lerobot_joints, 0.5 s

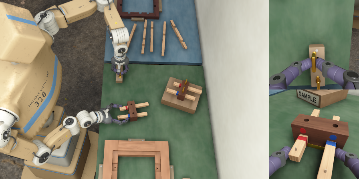R joints 14 -4 -63 77 20 -28 102, 420 114 26, 71 54 -46, 60 -80 0, 69, tips 0 -45 146, 0 41 147. L joints 97 46 -111 109 -73 0 163, 357 320 98, 0 0 -100, -98 -18 0, 1, tips 0 9 145, 0 -9 146. Torso joints 594. Base. Camera 582 -611 1495, -8 51 -85, 98 20 3
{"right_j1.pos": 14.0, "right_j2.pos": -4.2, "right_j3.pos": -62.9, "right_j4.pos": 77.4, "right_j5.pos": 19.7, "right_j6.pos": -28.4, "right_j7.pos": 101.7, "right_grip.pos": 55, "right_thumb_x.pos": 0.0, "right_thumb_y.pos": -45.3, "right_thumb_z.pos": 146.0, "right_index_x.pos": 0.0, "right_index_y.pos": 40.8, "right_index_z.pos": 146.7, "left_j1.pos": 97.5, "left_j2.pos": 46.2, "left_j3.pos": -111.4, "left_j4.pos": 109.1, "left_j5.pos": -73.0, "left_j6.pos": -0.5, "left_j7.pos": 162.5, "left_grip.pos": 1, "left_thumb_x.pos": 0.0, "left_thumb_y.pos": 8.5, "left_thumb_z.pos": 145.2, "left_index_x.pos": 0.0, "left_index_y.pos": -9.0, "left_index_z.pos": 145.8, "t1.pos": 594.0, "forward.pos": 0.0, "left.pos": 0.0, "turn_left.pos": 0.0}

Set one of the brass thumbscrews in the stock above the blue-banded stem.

{"right_j1.pos": 14.0, "right_j2.pos": -4.2, "right_j3.pos": -62.9, "right_j4.pos": 77.7, "right_j5.pos": 19.8, "right_j6.pos": -28.7, "right_j7.pos": 101.5, "right_grip.pos": 40, "right_thumb_x.pos": 0.0, "right_thumb_y.pos": -30.8, "right_thumb_z.pos": 144.1, "right_index_x.pos": 0.0, "right_index_y.pos": 18.8, "right_index_z.pos": 142.5, "left_j1.pos": 100.5, "left_j2.pos": 21.8, "left_j3.pos": -109.8, "left_j4.pos": 89.1, "left_j5.pos": -74.1, "left_j6.pos": 9.8, "left_j7.pos": 163.7, "left_grip.pos": 0, "left_thumb_x.pos": 0.0, "left_thumb_y.pos": -2.6, "left_thumb_z.pos": 140.2, "left_index_x.pos": 0.0, "left_index_y.pos": 8.6, "left_index_z.pos": 136.9, "t1.pos": 592.9, "forward.pos": 0.1, "left.pos": 0.0, "turn_left.pos": 0.0}
